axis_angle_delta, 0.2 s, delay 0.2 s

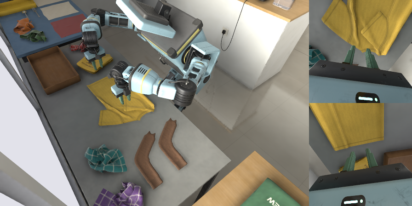R 515 -187 126, 0 -2 -100, 100 5 0, 32. L 525 163 131, -1 0 -100, -100 -4 1, 32. Base. Camera 828 838 954, -39 -52 -76, -80 59 0

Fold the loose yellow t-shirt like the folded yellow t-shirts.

right position: 3.7 0.3 -1.5; rotation: 0.06 -0.38 0.93 0.9
left position: 5.4 -1.3 -1.3; rotation: -0.07 -0.51 0.86 0.9
base: 0.0 0.0 0.0
